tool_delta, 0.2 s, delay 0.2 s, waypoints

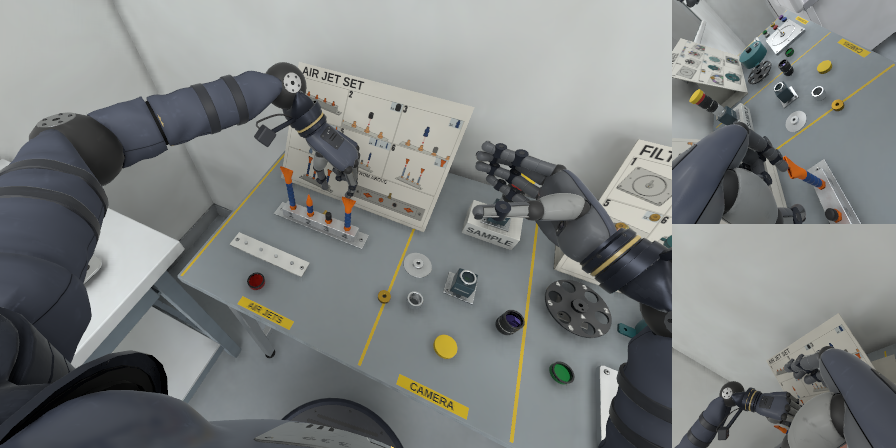R 186 276 269, -94 3 35, 35 6 94, 96, tips 15 -12 123, 21 106 124, 4 106 125, -13 107 122, -28 104 102. L 1 484 442, 0 100 0, -90 0 43, 24, tips 15 -20 125, 15 -74 126, 7 -43 74, -10 -40 66, -21 -39 59. Base. Head 16 54. Camera 1501, 0 81 59, 100 0 0

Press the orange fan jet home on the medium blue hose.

R500500500 L500500519500499500499t500500500i500500500m500500500r500500499l500500500 B500500500 E501500
